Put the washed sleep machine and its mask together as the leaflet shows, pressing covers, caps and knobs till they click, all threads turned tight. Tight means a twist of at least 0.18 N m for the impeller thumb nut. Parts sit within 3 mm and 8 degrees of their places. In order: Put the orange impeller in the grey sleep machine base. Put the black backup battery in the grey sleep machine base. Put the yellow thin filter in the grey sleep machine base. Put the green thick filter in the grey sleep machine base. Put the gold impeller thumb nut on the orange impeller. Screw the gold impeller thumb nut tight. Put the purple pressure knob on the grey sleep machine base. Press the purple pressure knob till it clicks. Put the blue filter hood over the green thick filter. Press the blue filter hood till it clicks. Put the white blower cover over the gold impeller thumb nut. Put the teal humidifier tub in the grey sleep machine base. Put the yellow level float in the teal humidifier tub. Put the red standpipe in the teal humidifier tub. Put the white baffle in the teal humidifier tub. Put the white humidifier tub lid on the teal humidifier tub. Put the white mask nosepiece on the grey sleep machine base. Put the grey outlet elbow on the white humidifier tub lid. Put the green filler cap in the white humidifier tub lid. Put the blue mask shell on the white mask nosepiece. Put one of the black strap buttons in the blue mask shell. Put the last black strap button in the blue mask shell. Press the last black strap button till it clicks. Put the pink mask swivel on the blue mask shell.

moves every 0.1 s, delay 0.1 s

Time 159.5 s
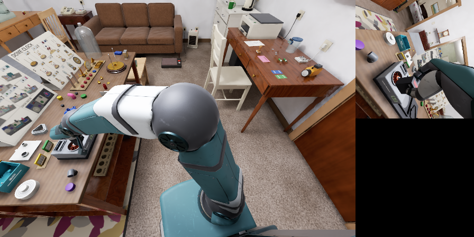C550 R393622330484589542401487489018t516530624i521563625m505564625e504539286 E487551

R501499500 B510501518
B507501513
B504501507
hold
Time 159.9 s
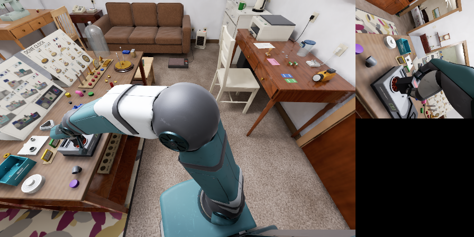C550 R393622330484589542401487489018t516530624i521563625m505564625e504539286 E487551

hold
R499500500 B500500500
R495501504
R490504509500501500500
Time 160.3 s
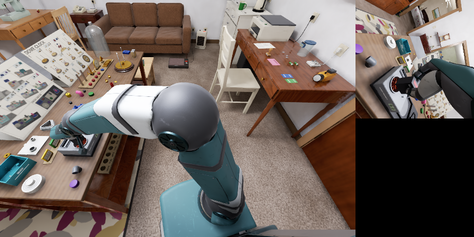C550 R392622330484589542401487489018t516530624i521563625m505564625e504539286 E487551

R481507515499502500500
R473510522499503500500
R466513529499503500500
R463514532498504500500
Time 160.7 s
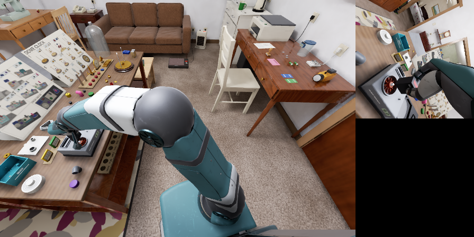C550 R383626338486590542401488493018t516530624i521563625m505564625e496543290 E487551

R466513531498504500500
R471511527499503501500
R479507520500502501500
R487504514
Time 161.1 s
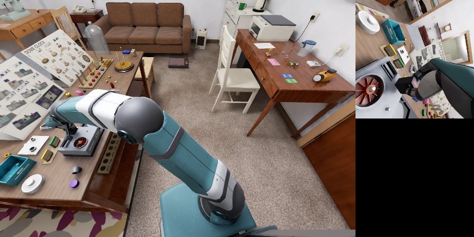C550 R369631350488591540401488498018t516530624i521563625m505564625e482556298 E487551

R494501507
R498500502500500501500
hold
hold
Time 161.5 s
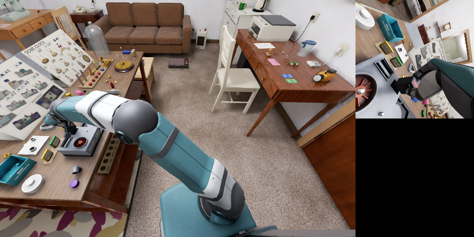C550 R367632353488591540401488499018t516530624i521563625m505564625e479560301 E487551

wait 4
R500499500500500500500
R501500500
R501503500499501500500
R501505500
R501508500499501500500
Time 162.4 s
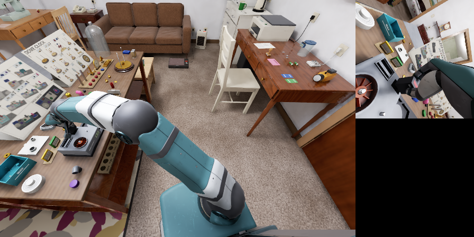C550 R367633353488591540401488500018t516530624i521563625m505564625e478560301 E487551

R502509500499501500500
R501508500499501500500
R501506500
R500505500
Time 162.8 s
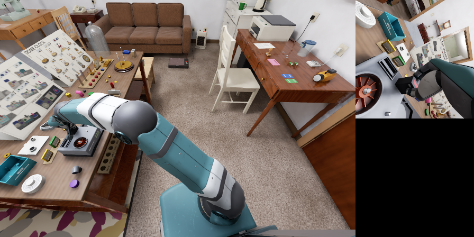C550 R367636353489591539401487501018t515531624i521563625m505564625e478561301 E487551

R500505501
R500505500
hold
hold
